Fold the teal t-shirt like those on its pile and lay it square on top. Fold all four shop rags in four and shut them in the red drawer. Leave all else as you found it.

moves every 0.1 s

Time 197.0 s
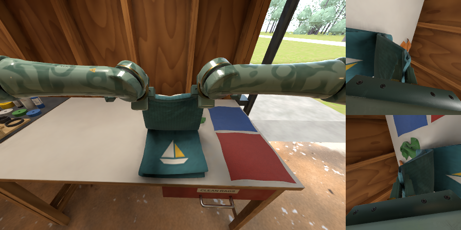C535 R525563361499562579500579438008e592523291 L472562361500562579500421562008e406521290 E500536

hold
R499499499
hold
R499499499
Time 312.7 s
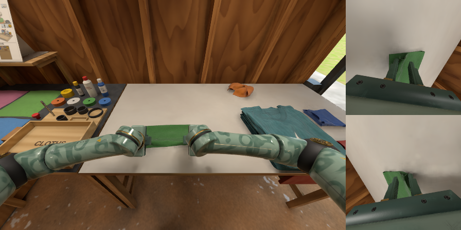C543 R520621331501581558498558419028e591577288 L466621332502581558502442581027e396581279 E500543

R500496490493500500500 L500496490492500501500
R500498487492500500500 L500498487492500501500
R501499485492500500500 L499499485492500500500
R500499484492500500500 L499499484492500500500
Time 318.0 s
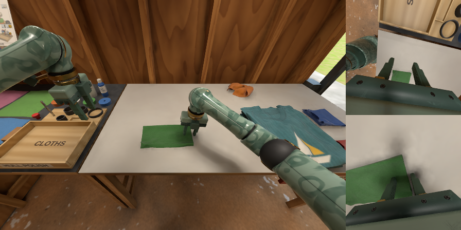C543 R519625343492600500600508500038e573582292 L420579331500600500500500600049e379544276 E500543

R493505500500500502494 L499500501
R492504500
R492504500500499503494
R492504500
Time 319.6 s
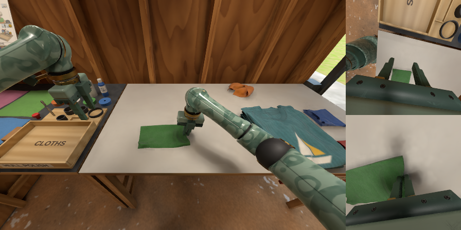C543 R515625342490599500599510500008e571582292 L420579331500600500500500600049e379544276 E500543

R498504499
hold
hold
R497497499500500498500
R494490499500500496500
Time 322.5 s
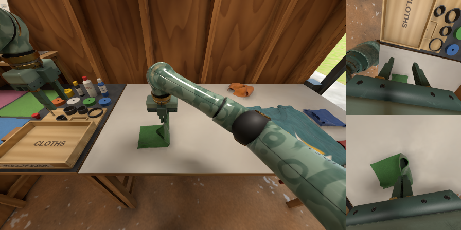C543 R489600341500599510600500500003e549563300 L400568331500600500500500600049e374539269 E500543

R475505498503500500500
R474509498503500500500
R474509498503500500500
R474509498503500501500
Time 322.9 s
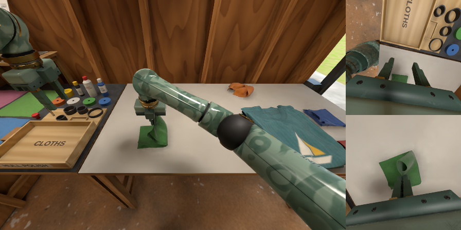C543 R479603340501599514600500500003e539564297 L400568331500600500500500600049e374539269 E500543

R475509499503500501500
R478513499503500500500
R482518498503500500500
R484521498
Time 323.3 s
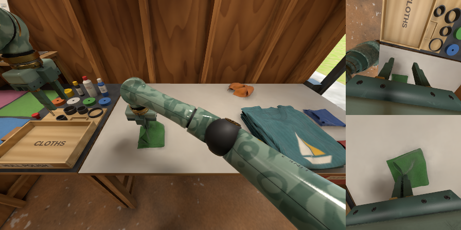C543 R469610340500598518600500499003e531565294 L400568331500600500500500600049e374539269 E500543

R484521499502499500500
R484521499503499500500
R485519499
R491512499
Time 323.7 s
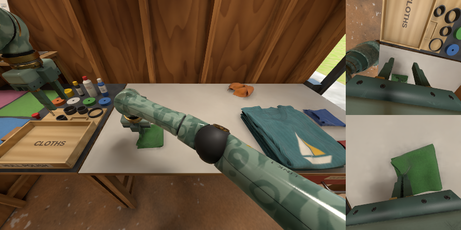C543 R462619340500598520600500500003e524567290 L400568331500600500500500600049e374539269 E500543

hold
R500500500
hold
hold
R504502499
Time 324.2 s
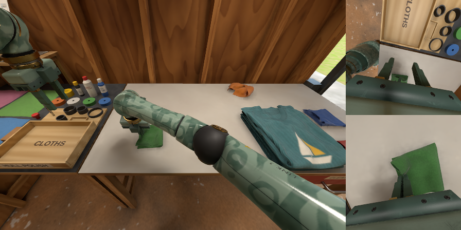C543 R462619340500598520600500500003e523567290 L400568331500600500500500600049e374539269 E500543

R508505499
R507504499
hold
hold
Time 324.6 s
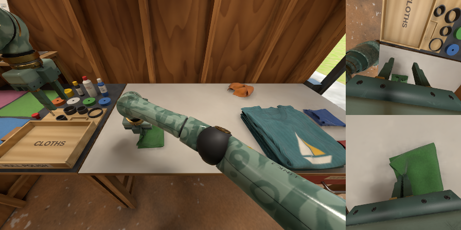C543 R464621340500598521600500500003e525569290 L400568331500600500500500600049e374539269 E500543

R501500500
R501500500
hold
R500500499500501500511
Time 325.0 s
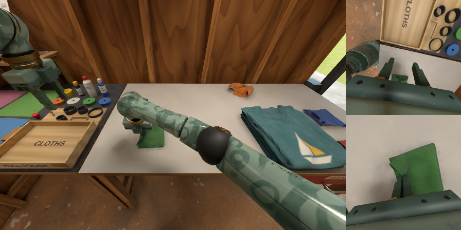C543 R464621340500598520600500500003e526569290 L400568331500600500500500600049e374539269 E500543

R498499500500500502500
R496497500501500503520
R496496500501500504500
R495495499500500504503
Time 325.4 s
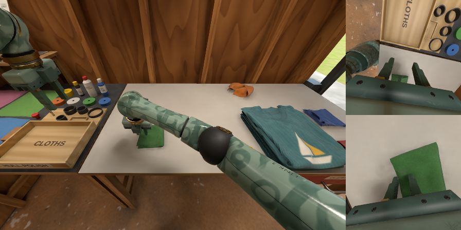C543 R463620340497598521600503500027e526569291 L400568331500600500500500600049e374539269 E500543

R496488500500500503500
R496478500500500502503
R497473501500500502500
R497474501500500502500
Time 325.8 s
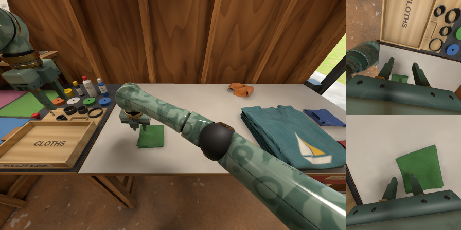C543 R461613340493598521600507500033e527567292 L400568331500600500500500600049e374539269 E500543

R499484500500500502500
hold
hold
hold
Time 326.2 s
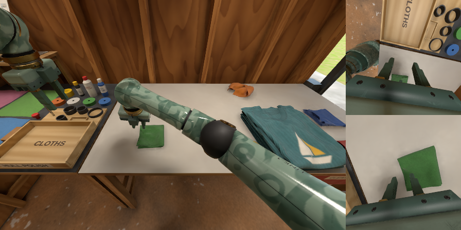C543 R461609340491597521600509500033e527565293 L400568331500600500500500600049e374539269 E500543

R518498502500501499500 L507501499500501500500
R536495505500502499500 L513502497500502500500
R548495507500503499500 L518503496500503500500
R547495506500504500503 L518503496500503500500
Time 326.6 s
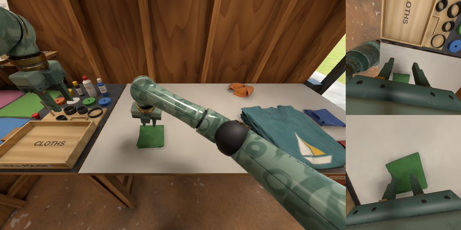C543 R475607342493597522600508497034e538568296 L405569330500600500503500600049e375539270 E500543

R546495505501504499500 L516503496500503500500
R546494505501503499500 L515503496500503500500
R547495505500503499500 L516503496500503500500
R547495506500503499500 L516503496500503500500
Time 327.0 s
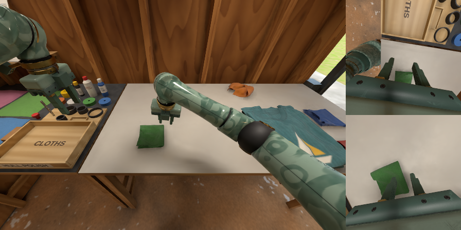C543 R491605344494597523599508493036e555571298 L411570329500600500507500600049e376539271 E500543

R547495506500503498500 L516503496500503500500
R546495506500503498503 L516504496500503500500
R546495506500503499500 L516504496500503500500
R546495505500503499500 L516503496500503499500
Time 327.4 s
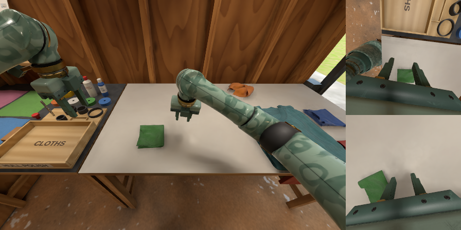C543 R513603347497597524599506488039e570571297 L419572328500600500512500599049e377540273 E500543

R546495505500503499500 L516502496500503499500
R546494505500503499500 L516503496500503500500
R545495506500503499500 L516503496500503500500
R545495506500503499503 L516503496500503500500
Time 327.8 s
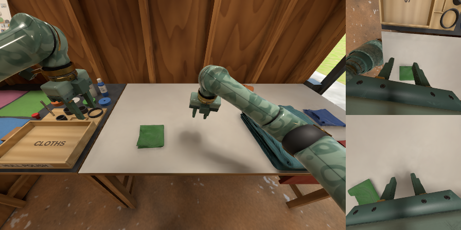C543 R529601349499597524599505485039e584570294 L425573326500600500516500599049e379540275 E500543

R545495505500504499500 L516503496500503500500
R546494505501504499500 L516503496500503500500
R546494505501503499500 L516503496500503500500
R546495506500503498500e521499488 L516503496500503500500
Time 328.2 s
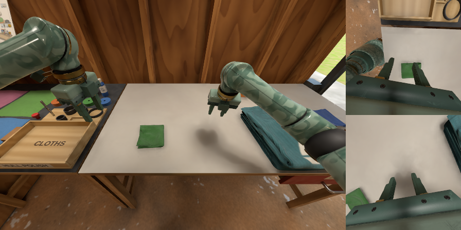C543 R551599352501597525598504479042e596568289 L432575325500600500521500598049e381541278 E500543

R545495506500503499500 L516504496500503500500
R545495505501503499503 L516504496500503499500
R545495505501503499500 L516503496500503499500
R545494505500503499503 L516502496500503500500
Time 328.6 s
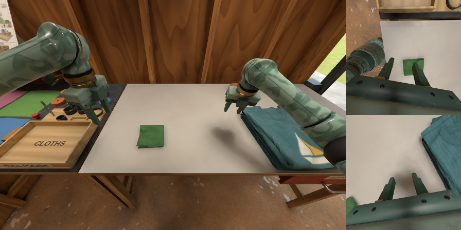C543 R569597355504597525597503475046e604568284 L439577324500600500525500597049e384542280 E500543

R545495505500503499500 L516503497500503500500
R546495505501503498500 L516503497500503500500
R545495505501503498500 L516503496500503500500
R545494505501503499500 L516503495500503500500
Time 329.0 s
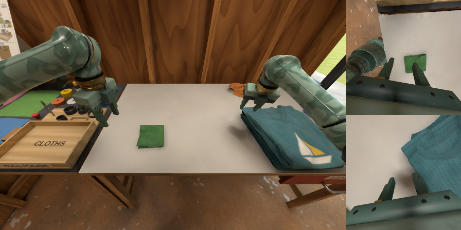C543 R588595357506597525596501471046e610566280 L445578323500600500529500596049e387542283 E500543

R545494506501503499503 L516503496500503500500
R545495505501504499500 L516503496500503499500
R546495505501504499500 L516503496500503499500
R542495505500503499500 L514503496500503500500
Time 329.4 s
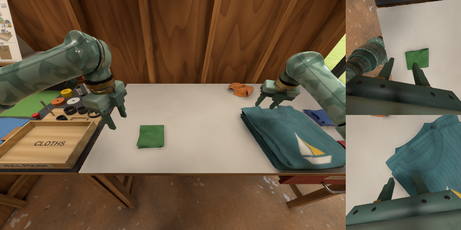C543 R607593359508596526594501466049e614563278 L452580321500600500533500594049e390543286 E500543

R527496503 L509502498
R510498501
R501499499501500499500 L500500499
hold
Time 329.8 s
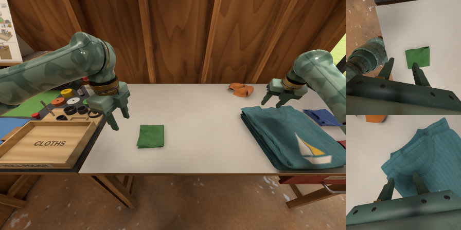C543 R612593360509596526594500466049e614562277 L454580321500600500534500594049e392543287 E500543

hold
hold
B502495504
R499499500 B506487511
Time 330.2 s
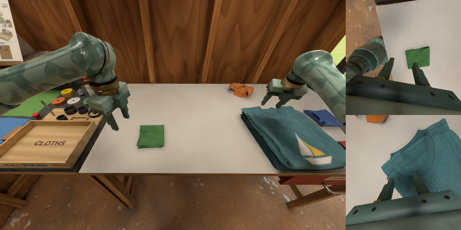C543 R612592360510596526594500466049e614562277 L454580321500600500534500594049e392543288 E500543

B510477519
B514468525
B517460531
B520455537
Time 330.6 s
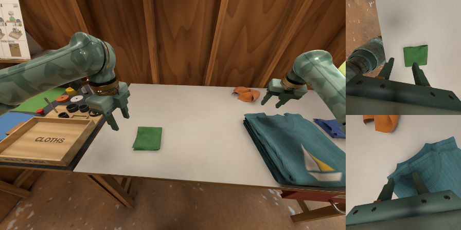C543 R612593360509596526594500466049e613562275 L454580321500600500534500594049e391543288 E500543

B523451541
B524447543
B525445544
B524447544
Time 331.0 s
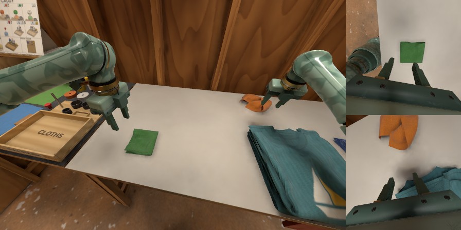C543 R612593360509596526594500466049e614562277 L454580321500600500534500594049e392543287 E500543

B523450542
B521454538
B518459533
B515466527
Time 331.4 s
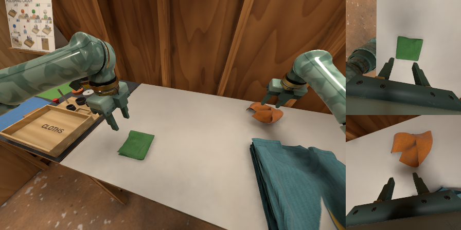C543 R612593360509596526594500466049e613562275 L453580321500600500534500594049e391543288 E500543

B511475520
B507484512
hold
hold
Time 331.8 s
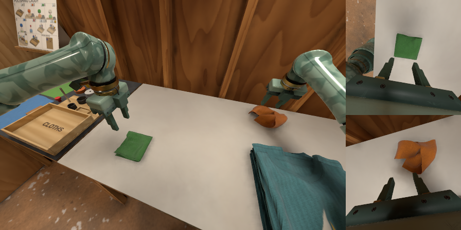C543 R612593360509596526594500466049e614562277 L453580321500600500534500594049e392543287 E500543

hold
hold
hold
hold
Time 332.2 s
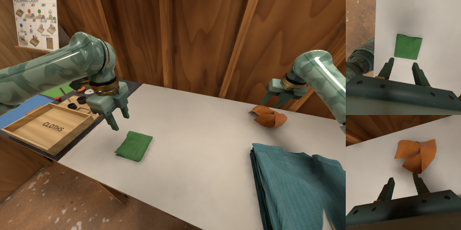C543 R612593360509596526594500466049e614562277 L454580321500600500534500594049e392543287 E500543

hold
R500500500500499500500
R502508502501494499500
R503515505502489499500
R504519506502486499500
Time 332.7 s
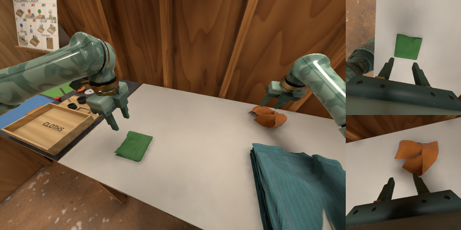C543 R613596361508596528596500473049e614564277 L454580321500600500534500594049e392543287 E500543

R504520506502486498500
R504519507502486498500
R504519507502486499500
R504519506502485499500
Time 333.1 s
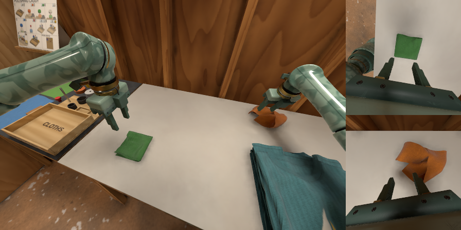C543 R614604364504595531600498494049e613567276 L454580321500600500534500594049e392543287 E500543

R504520506502485498500
R503519506503486498500
R503518505503487498500
R502511503502491499500
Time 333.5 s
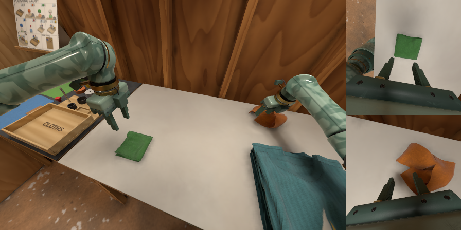C543 R616613366499594534599496514049e612571276 L454580321500600500534500594049e392543287 E500543

R501504501
hold
hold
R500507498
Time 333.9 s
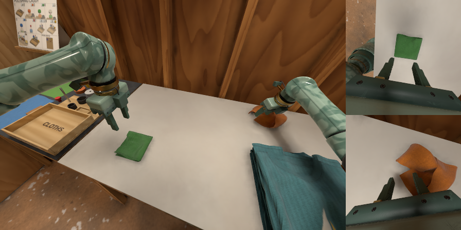C543 R616614367498594535598495518049e611571276 L454580321500600500534500594049e392543287 E500543

R499515497
R499516497
R499513499
R500511499
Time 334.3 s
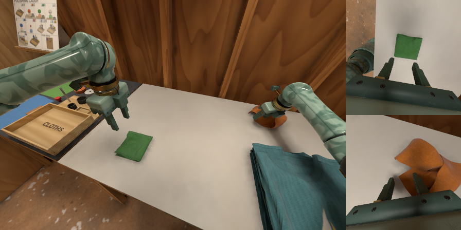C543 R616619366498594535598495518049e611573275 L454580321500600500534500594049e392543287 E500543

R500511499
R500511499
R500511499500500500497
R501507500
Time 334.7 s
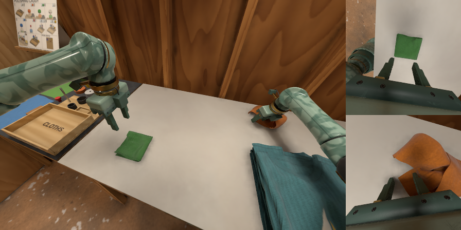C543 R615624366498594535598496518047e610575275 L454580321500600500534500594049e392543287 E500543

R503503500500500500495
R504503500
R506503500499501499495
R506503500
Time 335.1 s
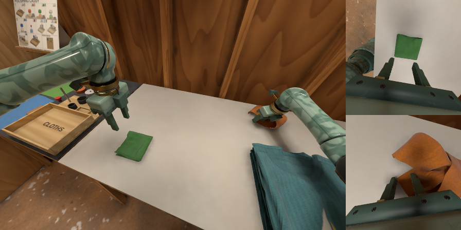C543 R616625366497594535598496518039e610575276 L454580321500600500534500594049e392543288 E500543

R505503501500500499493
R505503501500500499494
R505503501500500500495
hold
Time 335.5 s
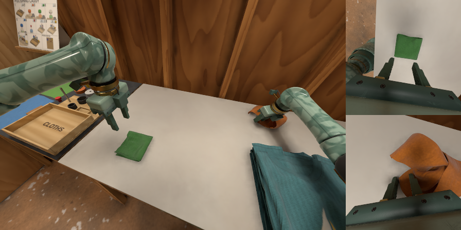C543 R617625367498594534598496518030e610574276 L454580321500600500534500594049e392543288 E500543

R503503500500500499497
R504503500
R504503500500500500495
R504503500
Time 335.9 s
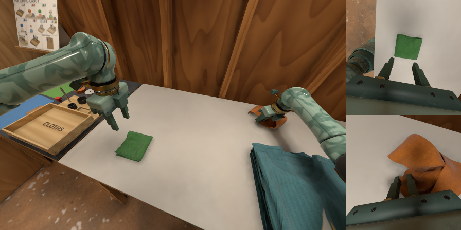C543 R619624367498594535598495518019e610574276 L454580321500600500534500594049e392543288 E500543

R503503500500500500496
R504503500
R503503500499500500496
R503503500
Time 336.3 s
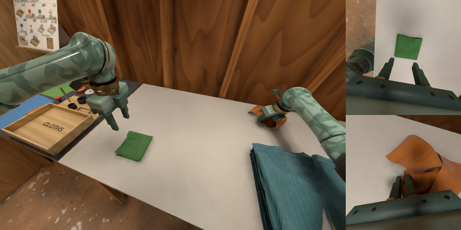C543 R620624367498594535598495518010e610574277 L454580321500600500534500594049e392543288 E500543

R503503500499500500497
R503503500
R502503500500501500495
R502503500
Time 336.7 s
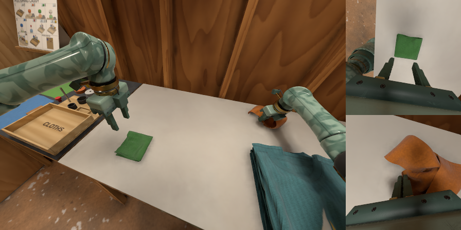C543 R621624367498594535598496517003e609573277 L454580321500600500534500594049e392543288 E500543

R502503499
hold
hold
R500493499499500501500
R498483499499501502500
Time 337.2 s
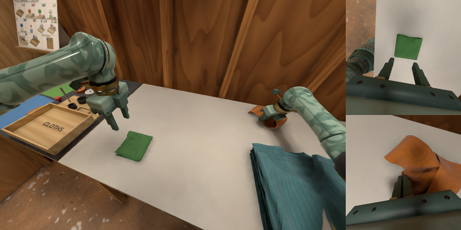C543 R621624367498594534598496517003e610573277 L454580321500600500534500594049e392543287 E500543

R496475499500502502500
R495473498500502502500
R495474498
R494474499499502502500
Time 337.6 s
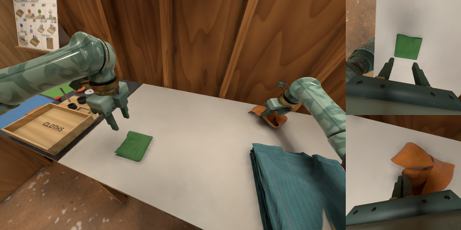C543 R619614367496594534599498515003e612570277 L454580321500600500534500594049e392543287 E500543

R491470499500508503500
R488466499500514503500
R486464498500516502500
R486463498500517502500
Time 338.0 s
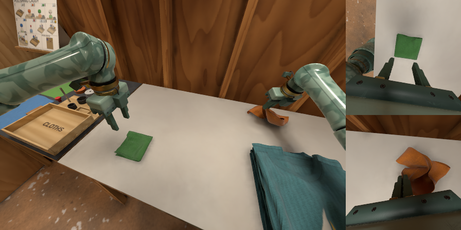C543 R615600366499594535600502499003e613566277 L454580321500600500534500594049e392543287 E500543

R485464499500517503500
R485464499500517503500
R485464498500517502500
R486463498500517502500
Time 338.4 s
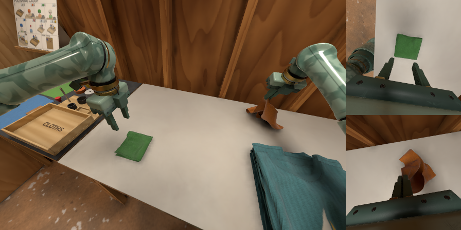C543 R608585366505594535597505474003e612561280 L454580321500600500534500594049e392543287 E500543

R486464498499517503500
R485463498499517503500
R485464498500517502500
R485465498501517502500
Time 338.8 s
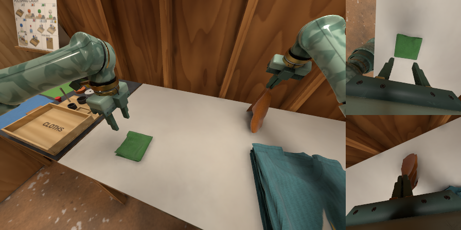C543 R603570365510594533587508452003e609552284 L454580321500600500534500594049e392543287 E500543

R484471497502516504500
R483478497503516506500
R482482497504516507500
R482482498505516507500
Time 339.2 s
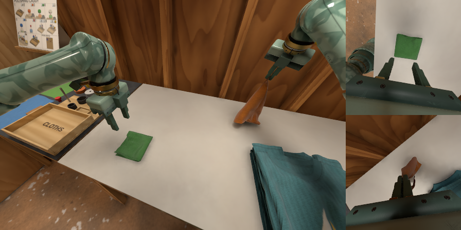C543 R596560364511593534573516433003e607546286 L454580321500600500534500594049e392543287 E500543

R482482498505516506500
R482482497504516506500
R482482497504516507500
R482482497505515507500
